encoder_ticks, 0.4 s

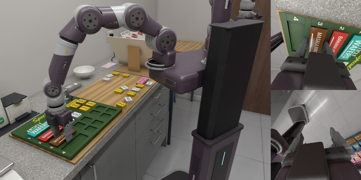R joints 82 -14 23 123 0 47 -82, 95 -430 1223, 0 0 -100, 0 -100 0, 94. L joints 81 53 24 76 1 27 39, 130 628 953, 1 0 -100, 86 52 1, 57. Torso joints 879. Base. Camera -610 729 1493, 76 -47 -44, -53 -85 -2
2980,1894,2315,3453,2051,2578,1117,94,2970,2648,2320,2912,2059,2359,2495,57,879,0,0,2048

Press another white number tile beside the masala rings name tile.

2980,1895,2315,3452,2052,2578,1116,94,2971,2613,2318,2934,2058,2374,2495,52,879,0,0,2048
